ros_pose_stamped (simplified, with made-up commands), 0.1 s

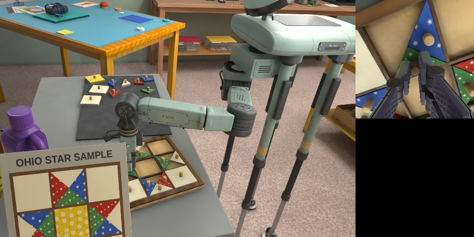R 720 240 50, 0 0 -100, -18 -98 0, 10. Base. Camera 798 1024 750, -25 -81 -53, -96 25 7
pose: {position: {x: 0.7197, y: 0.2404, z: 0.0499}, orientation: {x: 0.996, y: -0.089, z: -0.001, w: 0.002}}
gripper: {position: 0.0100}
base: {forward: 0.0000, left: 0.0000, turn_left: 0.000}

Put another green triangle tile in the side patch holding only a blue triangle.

pose: {position: {x: 0.7192, y: 0.2405, z: 0.0475}, orientation: {x: 0.996, y: -0.090, z: -0.001, w: 0.002}}
gripper: {position: 0.0003}
base: {forward: 0.0001, left: 0.0002, turn_left: 0.000}
